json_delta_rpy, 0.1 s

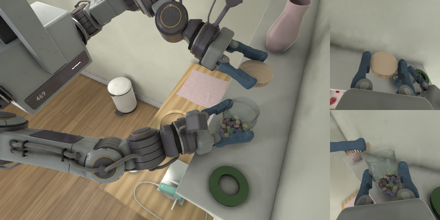R 651 19 1473, 68 73 0, 73 -68 0, 60. L 643 102 1534, 97 -1 -26, -1 -100 0, 60. Base. Camera 639 -200 1787, -32 46 -83, 87 50 -6

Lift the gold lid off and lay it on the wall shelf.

{"right": {"position": {"x": 4.5, "y": -0.7, "z": 0.7}, "rotation": {"roll": -0.2, "pitch": 0.0, "yaw": -3.9}, "grip": 0.71}, "left": {"position": {"x": 1.0, "y": 6.2, "z": -14.6}, "rotation": {"roll": 0.0, "pitch": 0.1, "yaw": -0.8}, "grip": 0.71}}
